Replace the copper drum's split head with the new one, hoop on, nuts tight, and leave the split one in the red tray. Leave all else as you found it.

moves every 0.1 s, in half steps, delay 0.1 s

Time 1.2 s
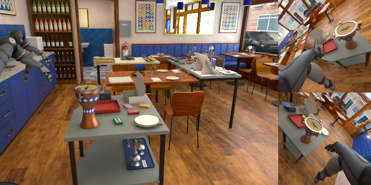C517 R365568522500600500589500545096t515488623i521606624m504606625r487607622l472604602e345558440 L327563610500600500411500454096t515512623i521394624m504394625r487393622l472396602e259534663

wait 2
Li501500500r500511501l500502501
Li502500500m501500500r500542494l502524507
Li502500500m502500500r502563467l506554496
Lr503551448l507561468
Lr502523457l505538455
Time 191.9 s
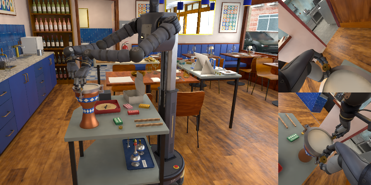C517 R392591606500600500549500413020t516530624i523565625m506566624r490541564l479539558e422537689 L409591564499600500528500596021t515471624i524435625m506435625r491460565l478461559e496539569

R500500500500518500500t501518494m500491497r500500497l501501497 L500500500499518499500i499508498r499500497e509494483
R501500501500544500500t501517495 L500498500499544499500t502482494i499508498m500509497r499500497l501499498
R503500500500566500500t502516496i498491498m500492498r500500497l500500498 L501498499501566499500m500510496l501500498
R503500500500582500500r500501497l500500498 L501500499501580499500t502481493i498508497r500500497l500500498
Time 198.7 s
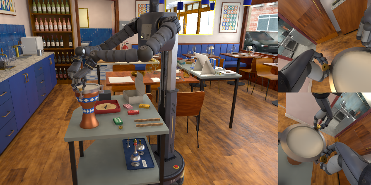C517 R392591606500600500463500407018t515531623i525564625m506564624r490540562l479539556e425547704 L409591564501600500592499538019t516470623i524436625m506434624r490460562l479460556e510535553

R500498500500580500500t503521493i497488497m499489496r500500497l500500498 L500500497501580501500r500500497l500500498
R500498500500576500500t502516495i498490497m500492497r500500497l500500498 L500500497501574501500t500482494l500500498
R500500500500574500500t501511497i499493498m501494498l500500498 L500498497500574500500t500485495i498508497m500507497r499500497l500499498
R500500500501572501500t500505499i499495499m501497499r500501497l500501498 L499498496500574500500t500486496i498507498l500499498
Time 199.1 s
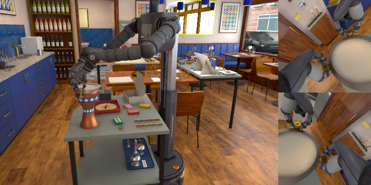C517 R392591606501600500419500442019t516530623i524564625m506564625r491540559l479540553e431552698 L409591564501600499598499482019t516470624i524436625m506434624r490460559l479460553e511530549

R500500500501572501500t500503499i499497499m500498499l500501498 L499498496500572500500t500487496i499507498m500506498r500499498l500499498
R501500501501572501500t500503499i499498499r500500499l500500499 L499498496501570501500t500491498i500505499m500504499l500500499
R501500501500568500500t500501500i500499500m500499500r500499501l500499501 L497498497501568501500t499498500i500501500m500501500r500500501l500500501
R500500500500548500500t500499500i500501500m500501500 L499498499500550500500t500501500i500499500m500499500
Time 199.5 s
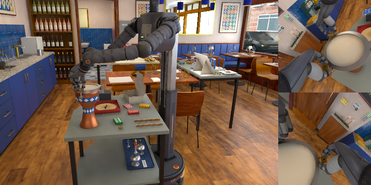C517 R392591606500600499400500491022t516529624i524566625m506565625r491540558l479540552e436555686 L409591564500600500577500436021t517471624i524435625m506434625r490459557l478459552e503530555

R500500500501500501500t500498500i500501500m500502500 L499500501500502500500t499502500i499498500m500498500
R501500501501456501500t500497500i500503500m500503500 L500500500500458500500t499502500i500498500m500497500
R501500501500434500500i500503500m500503500e473492560 L503498500500436500500m500499500e546498461
R501498501500428500500t500498500i500503500r500500501l500500501 L501498501500430500500
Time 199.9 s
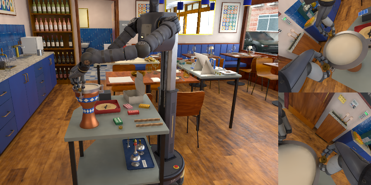C517 R392591606500600500403500478026t516526624i524568626m506568625r491540558l478540553e436555688 L409591564501600499584499446026t516473624i524433625m506432625r490459559l478459553e504530554

R499498501500428500500t500498500r500500503l501499502 L500498503501428501500e532510482
R499500501499426499500r500500504l501500505 L500500503503426500500i499500499e526526496
R499498499499424499500r500499503l500500504 L500500500501424501500t500502500r500500502l500501501
R500498500499424499500i499500500r499500502 L499500501500424500500i500499500m500499500l500500502
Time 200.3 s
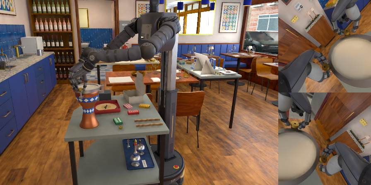C517 R392591606500600501433500426030t516524624i524570626m506569625r491540562l479539557e429551701 L409591564500600500600500504026t516473624i523432625m506432625r490459559l478459553e512533550

R500498500499418499500r499500502l500500502 L499500501500418500500l500500502
R499500501499412499500m500501500r500500502 L499498501500412500500t499501500r500500502
R497498500499412499500r500500502e474458489 L499498501499410501500i500499500r500500504l500500502
R497498500499414499500t499500501l500500501 L499502499500412500500t499501500r500500504
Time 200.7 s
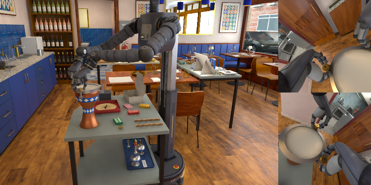C517 R392591606500600501490501401031t516524624i523570626m506570625r490539565l479539559e423543703 L409591564500600500579500561029t515475624i524431625m506431625r490460562l478459555e507538557

R496498498497416500500t499502501i500495500m500496500r500501501 L499502499500414500500t500496500i500503500m500503500r500500504l501501504
R500500497497422500500t500504500i500494500m500495500r500501501 L500500500499422499500e447500554
R501498499500436500500t500505500 L501500501499436499500t500496500i500504500m500504500
R500496500500462500500t500505499i500498499m500500499 L500500500499462499500t500496499i500501500m500501500
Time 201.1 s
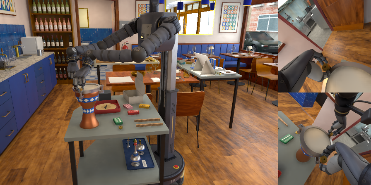C517 R392591606500600500544500410024t515527624i524566626m506566625r490540566l478539560e421538691 L409591564499600500534500594024t515472624i524434625m506433625r490460566l479461559e497539567

R500498500t501512497i499495498m500496498r500500498l501500498 L501500501t501484495i499506498m500507497r500500498l500500499
Rt501517494i499492497m500493497r500500497 Lt503472490i498512496m500512495r500500497l500500497
Rr500500497l501500497 Lt503474490l501500497
R500498500500504500500t501517494i499491497m500492497r500500497 L501498499500504500500t502482494i499509497m500509497r500500497
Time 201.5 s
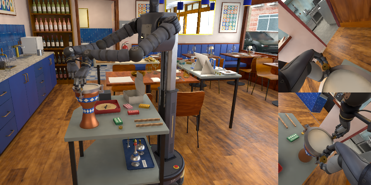C517 R392591606500600500549500413020t515530623i524565625m506566624r490540563l479539557e422537689 L409591565500600499529500596019t515469624i524435625m506435624r490460563l479460557e495539569

R500498500500526500500t502519494i499489497m500490497r500500497l501500497 L501498499500526500500t501484495i499508498r500500497l501499498
R501498501501550501500t502520494r500500497 L501498499500550500500t501485495m499508497l500500498
R504500502501570501500t502521493i498489497r500500497l500500498e509532560 L501498499500572500500t501487496i499506499m499507498r500500497l500500498
R503500500500584500500t502519494r500501497l500500498e522544553 L500500500500584500500t501486496l500500498
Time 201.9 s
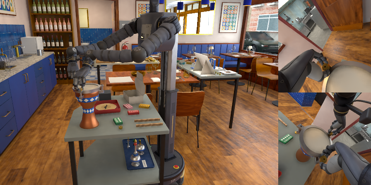C517 R392591606500600501518501402019t515531624i525564625m506565625r490540560l479539554e422541698 L409591564500600500558500582020t516470624i524435625m506435624r490460560l479460554e502539562

R503500500500590500500t502517495i498491498m499492497l500500498 L501500499500590500500r500499497l500499498
R501500501500590500500t502514496i498492498m499493498r500501498l500501498 L501500499503590500500l500499498e543476450
R500500500500588500500t502512497i498493498m500494498 L500500500503590500500t500489497i499505498m501505498r500499498l500499498
R500500500500584500500t502510497i499494498m500496498r499501499 L500500500500584500500e517466468
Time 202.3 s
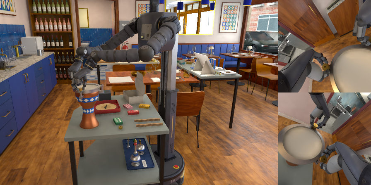C517 R392591606500600500455500411020t515530624i524565625m506565625r491541557l479540552e427548704 L409591564501600500596499529020t516470624i524435625m506435625r490459558l478459552e511535552

R500500500500578500500t502508498i499495499r499501499l500501499e531534475 L500500500500576500500t500490497r499499499l500499499
R500500500500574500500t502507498i499496499m500497499 L499500499500572500500t501489497
R500500500500572500500i499495499r500501499l500501499 L499500499500572500500t501487496i499506499m500506498r500499499
R500500500501572501500t501508498m500496499 L499500499500572500500t501485496m500507498r500499499
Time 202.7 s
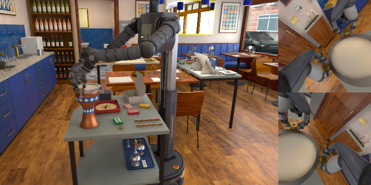C517 R392591606500600500418500443021t515530624i524565625m506566625r490542556l478541551e432553699 L409591564501600499598499481020t516470624i524436625m506435624r490458557l478458551e511530549

R500500500501572501500t501507498m500496499 L499500499500572500500t501486496m500506498
R500500500500570500500t500503499i499498499m500498499 L499500501501570501500t500494499i499502499m500502499
R500500500501562499500t500499500i500501500m500501500 L499500501500564500500t499501500i500500499m500499500r500501501
R500500503501520499500t500498500i500502500m500502500r500499500e502494482 L499500501500524500500t499502500i500498500m500498500
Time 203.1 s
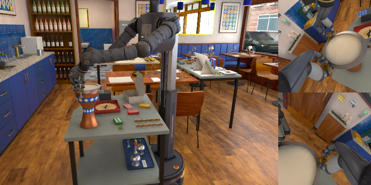C517 R392591606500600500400500497022t515529624i524566625m506566625r490542556l478542551e439556684 L409591564500600500573500431022t516471624i524435625m506434625r490458556l478458551e501530557

R500500503501472501500t500497500i500503500m500503500 L500500503500474500500t499503500i500497500m500497500
R500500503501440501500i500503500m500503500 L503500503499442499500
R501498501500426500500t500498500m500501500 L504500502500430500500
R501498501499422499500r500500502l500499501 L503500503501428501500i500501500e539508475
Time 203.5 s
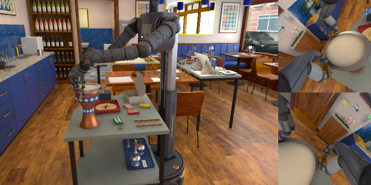C517 R392591606500600501407500463028t515526624i524569626m506569625r490542556l478542551e435555693 L409591564500600499591499458027t516474624i524432625m507432625r490459557l478458551e508531552

R500500500499420499500t500498500m501500500r500499503l501497503 L501500504503424500500t500501500i500501500r500500501l500501501e531530496
R497500500499418499500m500501500r500499507l501498505 L498500504501422499500t500502500i500499500m500499500r500500503e519542512
R499498501499414499500l500499503 L499500499500418500500r500501503l501502505
R499498501497410500500l500500502 L499500499499414501500
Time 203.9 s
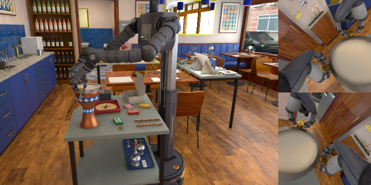C517 R392591606500600501445501417030t515524624i524570626m506570625r490540562l479539555e429550702 L409591564500600500599500514029t515475624i524432625m507431625r490459559l478459553e512537552

R500498500497408500500r500500502l500501503e466456507 L500498500499410501500r500500502l500501503
R499500499499408499500r500500502 L499498501500410500500m500500501r500500502l500500502
R496498498499408499500r500500502l500500503 L499500501501412499500i500499501
R499498499499414499500t500504501i500494500m500496501r500500502 L500502500500416497500t500495500i500503500m500504500r500501505l501501504
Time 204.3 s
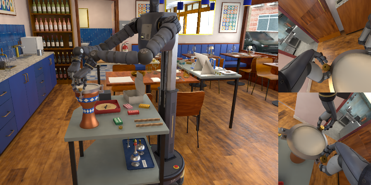C517 R392591606500600501509501400030t515524624i524570626m506570625r490540565l478540558e423542699 L409591565499600501570500571030t515476624i524431625m507430625r490459562l478460557e506542561

R500498497497426500500l501499501 L500502500499426499500i499504500m500505500
R501498499499452501500t500504500m500495500 L500500500499454499500i499505500m500505500r500500503e465494532
R500498500500502500500i499498499m500499499 L503500500499502499500t500493498i499503499m500504498l500499500
R501498501500548500500t501508497i499496498m500497498r500500498l500500499 L503500500499546499500t502478492i499509497m499510495r500499498l500500498
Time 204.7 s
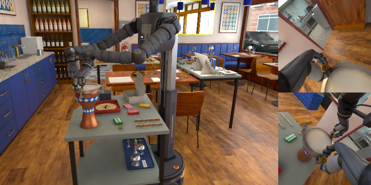C517 R392591606500600500539500408023t515528625i524565626m506566626r490540566l479539559e422539692 L409591564499600500546500589022t515472624i523435625m507434626r490460566l479461560e500542567

R503498503500576500500t501515495i498493497m500494497r500500497l500500497 L503500500499572499500t503470487i498513495m499514493r500500497l501500497
R501498501500586500500t502515495i498491497m500493497l501500497 L503498500500584500500t502471488r500500497l501500497
R500498500500590500500t503518494i498488497m500490496r500500497 L501498499500588500500t502471488i498514496m500515494r500500497e545480448
R500498500499590501500t504524491i498485495m500487494r500500497l501501497e520530519 L500498497500588500500t501472488r500500497l501500497
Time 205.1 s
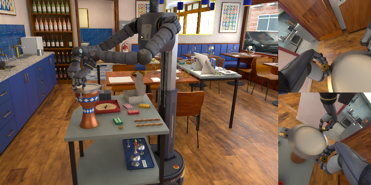C517 R392591606501600501481501402019t514531623i524565625m506566625r490540563l479539556e424544703 L409592565500600500587500550019t517469623i523436624m506434625r490460562l479461557e509541557

R500498500499588501500t504525490i498484495m500487494 L500498497500584500500t501474489i499512496m500513494r500500497
R500498500500584500500t504526490m499486495r500500497l500500498 L501500499501580499500t500477491i499510496m499512495r500500497l500500498
R499498501500580500500r500500497l500500498 L500498497501578499500t499480493i499509497m499510496r500499497l500500498e498470483
R499498501501580501500t506523492i497487496m499487495 L500498497501576501500t499482494i499508498
